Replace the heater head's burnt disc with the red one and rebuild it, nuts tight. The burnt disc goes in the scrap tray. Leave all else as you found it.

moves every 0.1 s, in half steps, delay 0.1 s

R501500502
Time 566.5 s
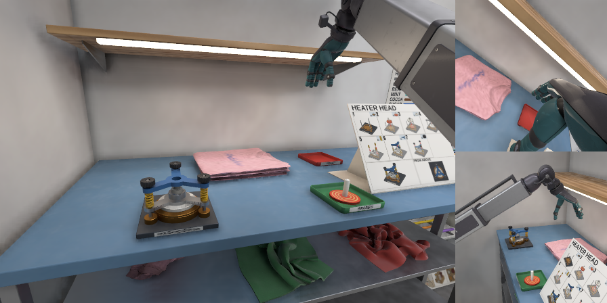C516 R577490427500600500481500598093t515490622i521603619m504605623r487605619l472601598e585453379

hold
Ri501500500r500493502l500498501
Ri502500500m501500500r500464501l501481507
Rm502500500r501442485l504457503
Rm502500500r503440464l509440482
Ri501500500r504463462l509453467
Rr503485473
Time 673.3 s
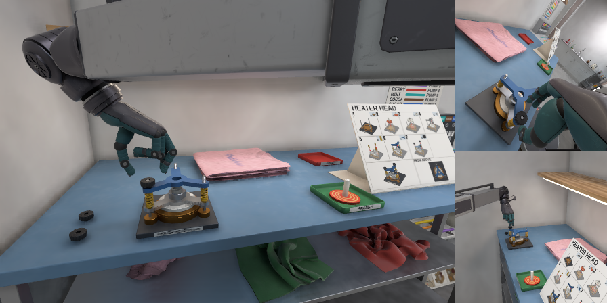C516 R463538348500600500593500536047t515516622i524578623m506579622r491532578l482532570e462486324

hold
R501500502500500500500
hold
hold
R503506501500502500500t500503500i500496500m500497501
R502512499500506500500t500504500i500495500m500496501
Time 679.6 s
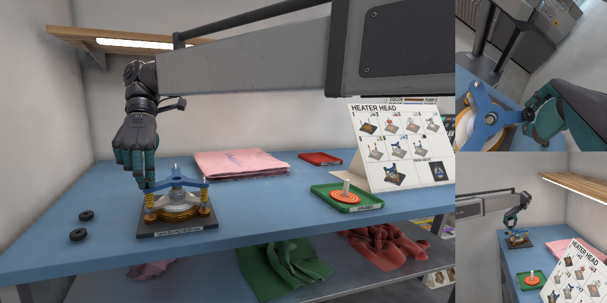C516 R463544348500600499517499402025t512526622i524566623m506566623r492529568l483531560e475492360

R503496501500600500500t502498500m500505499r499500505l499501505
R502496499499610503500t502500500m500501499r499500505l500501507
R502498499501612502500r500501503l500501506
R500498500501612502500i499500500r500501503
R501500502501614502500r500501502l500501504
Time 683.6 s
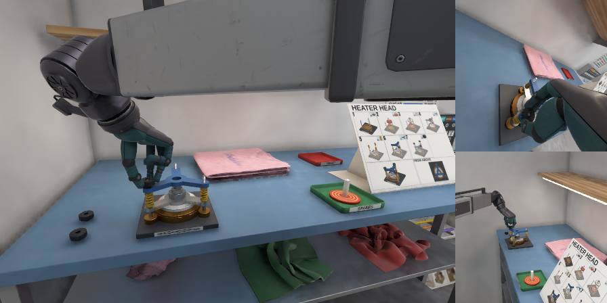C516 R462544348501600499532501595021t515529622i524564623m506565622r492529570l484530561e477491313

R503500501501388502500r500499496l500501498
R503500501501388502500t501517494r500500496
R502500499499388503500
R503500501499390503500r500500497l500501499
R503500501499392503500
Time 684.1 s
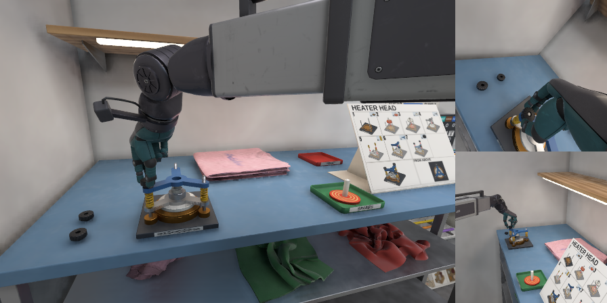C516 R462543347502600500434501575020t515529621i524563623m506565622r492529566l483531558e503491316

R503500501499392503500
R503500503497390503500
R503500503497388503500
R503500503496388501500
R503500503496388501500
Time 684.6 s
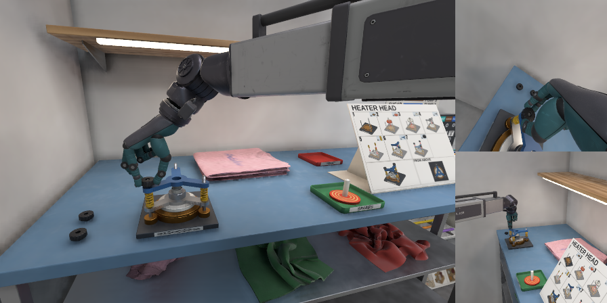C516 R462543347500600501401501483020t515529621i524563623m506565622r492528564l483531557e510491337

R503498503496388500500
R503498503497388499500
R501500504497388499500
R501498504497386499500
R501498504499386498500
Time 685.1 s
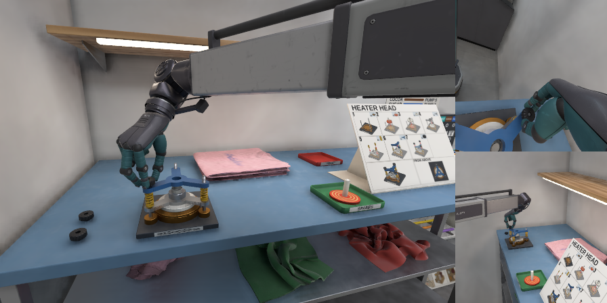C516 R463543347499600501465500406020t515529621i524563623m506565622r492528564l483531557e492491358

R501498504499406498500
R501498502497448497500
hold
R501498502499498498500
Rt503517495i497490498r499501498
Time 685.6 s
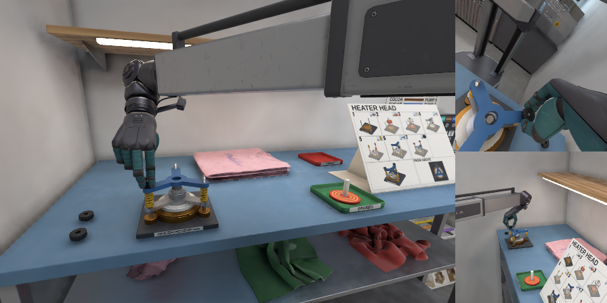C516 R463543347500600499519500402020t515529621i524563623m506565622r492528564l483531557e475491360

Rt502510497i498494499m500496499r500500499
R503500501500502500500t500502500i500499500m500499500r500499500
R501500502500504500500t500500499i501500500m500501500r500500501
Rt500500499i500501500
Rt500500499i500501500m500501500
Rt500499500i500501500m500502500
R503498501500518500500t500496500i500504500m500505500r500500499
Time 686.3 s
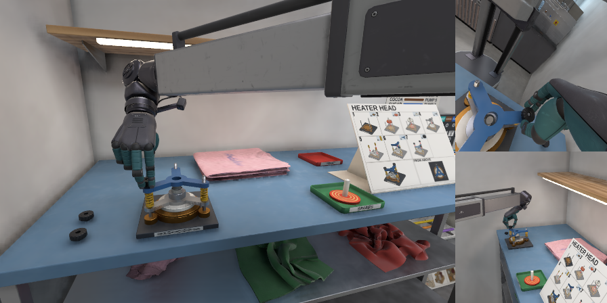C516 R463543347500600500517500401024t515527621i525565623m506567622r492528565l483531557e475491360

R503496501500560500500i500505500
R503496501500596500500m500502500r500499500
R503496501501610502500t500500501i499504499r500500503l499501504
R503498501501612502500i499502500r499503507l500500506
R502498499499610503500r499502509l500500510
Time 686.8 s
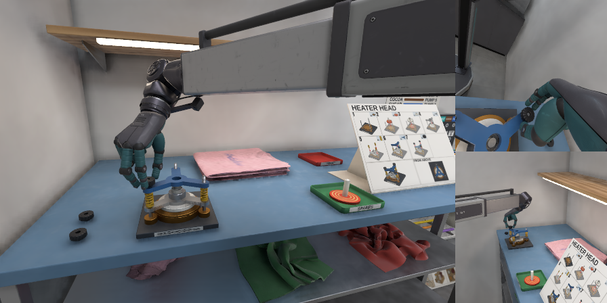C516 R462543347501600500458501409032t515523621i524570623m506571622r492528566l483532558e490491358

R500500500499612503500m500500501r500501506l500500506
R503500501501612502500r500500505l499501504
R503498501501612502500r500501503l500501502
R503498501503612501500l500501504
R501500502503610501500
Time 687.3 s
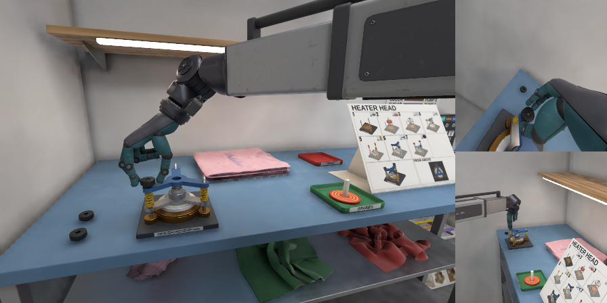C516 R462543347501600499400501491032t515524622i524572623m506571623r492530576l482532567e509491339

R500500500503608501500l500500503
R500498500503608501500
R499498503502608499500
R500498504504610499500
R500500504504612499500
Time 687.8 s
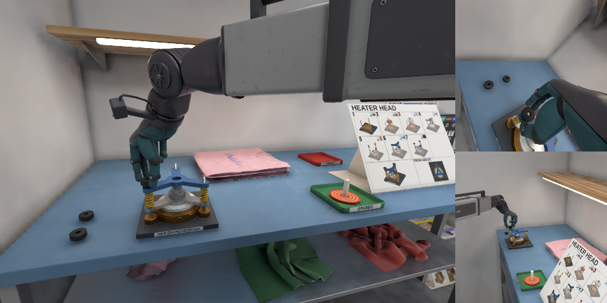C516 R462543347500600498439502580032t515524622i524572623m506571623r492531578l482532570e504490317

R501498502504612499500
R501498502501612497500
R501498504501612497500
R501500504501612497500
R501500504499612496500
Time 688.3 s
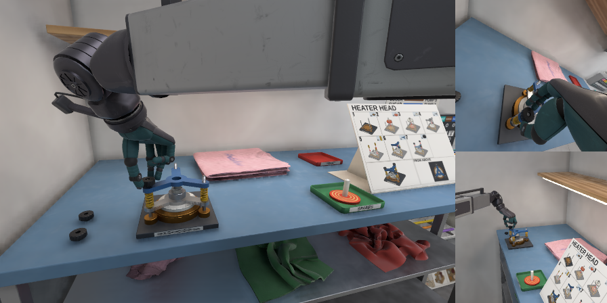C516 R462543348498600500538501592032t515524622i524572623m506571623r492531578l482532570e480491312

R501502502497612497500
R501502502499598496500
R503500503499556496500
hold
hold
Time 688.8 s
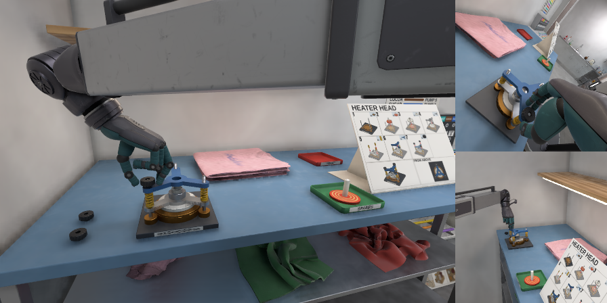C516 R462543348499600500595500531032t515524622i524572623m506571623r492531578l482532570e461491326

hold
Rt500503500i500495500m500497500
Rt500506500i500492500m500494500
hold
Rt500503500m500498500
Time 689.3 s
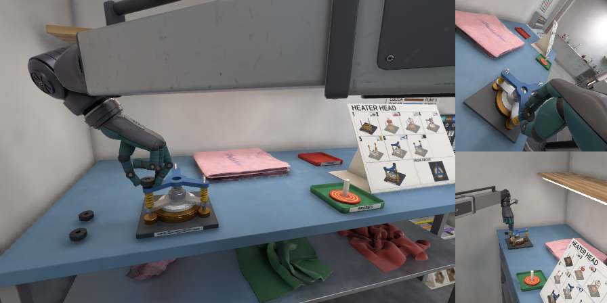C516 R462543348500600500595500530024t515527622i524566623m506567623r492531578l482532570e460491326

Rt501506498i499496499m500498499l501500500
Rt502513495i499493498m500494497r500499496l501499497
Rt502519493i499490498m500491496l502499496
Rt502518494r500499496
R501498502500488500500r500499496l502500496
R501498502500446500500i498491498r500499496l501499496
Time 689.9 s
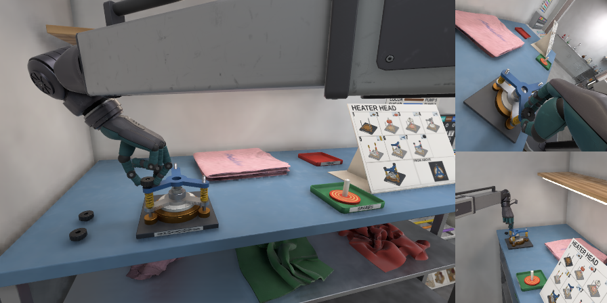C516 R462543348500600500595500531020t515529622i524563623m506565622r492530575l483531567e460491326

R501498502501406502500r500499496l501499496
R501498502501390502500r500499496l501499496
R501498502500388500500r500499496l501500497
R501498502500388500500r500499496l501500498
R502500499501388502500r500499496l500501498
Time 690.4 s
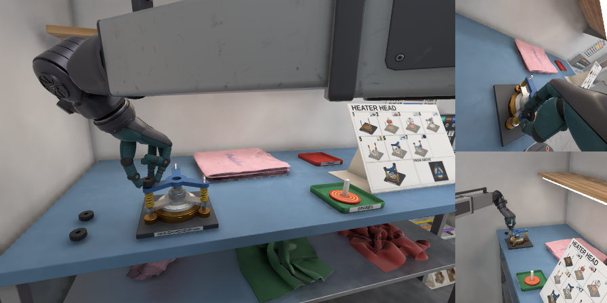C516 R462543348500600499546501589020t515529622i524562623m506565622r492529569l484530560e476491313

R502500499501388504500
R503500501501388502500
R503500501501388502500t501518494r500501498l500501499
R504500500499388503500
R504500500499390503500
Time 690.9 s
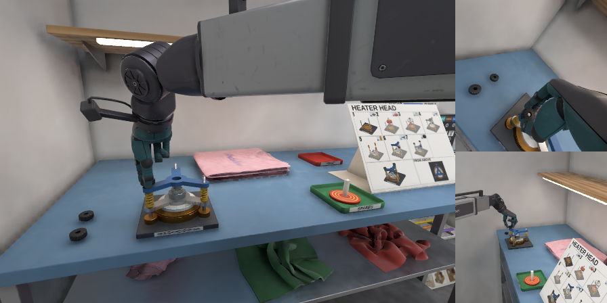C516 R462543347501600500446501584020t516529622i524563623m506565622r492528566l483531557e502491315

R503500501499392503500t500517494r499500498
R503500503499392503500
R503498503497390503500
R503498503496388501500
R503498503496386501500
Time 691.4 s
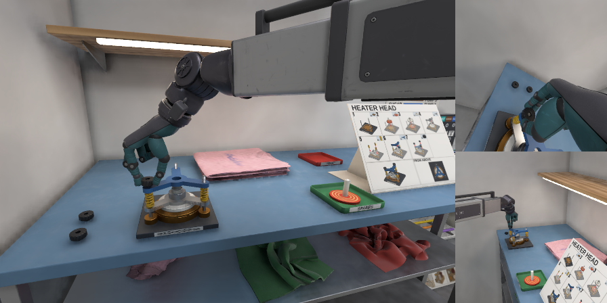C516 R462543347501600501400501498020t515529622i524563623m506565622r492528564l483531557e510491336

R503498503496386501500
R503498503498386501500
R501498504497388499500
R501498504497388499500
R501498504497388499500
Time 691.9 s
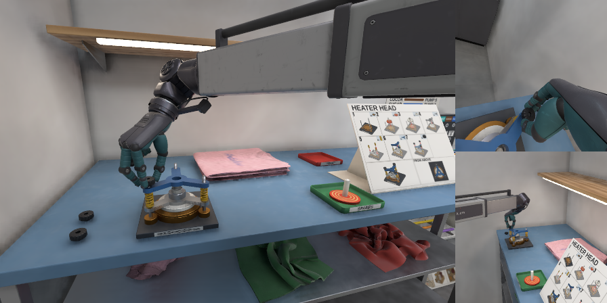C516 R463543347499600501452501412020t515529622i524563623m506565622r492528564l483531557e493491357

R501498504499398498500
R501498504499438496500
R501498502
R501498502499496498500
Rt499512496i499494499m500495499
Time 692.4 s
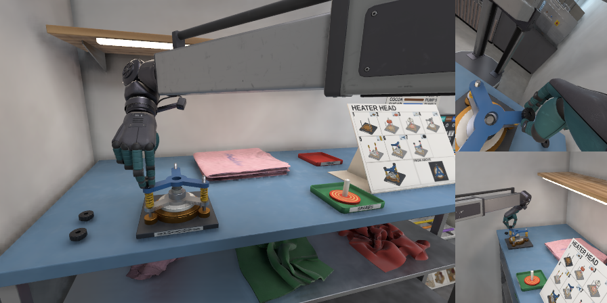C516 R463543347500600500518500402020t515529622i524563623m506565622r492528564l483531557e475491360

hold
Rt499508497i500496499m500496499
R501498502500502500500t500503499i500499500m500499499r500500499
R501500502500504500500t501500500i500501500m500500499r500500501
Rm500501500r499500500
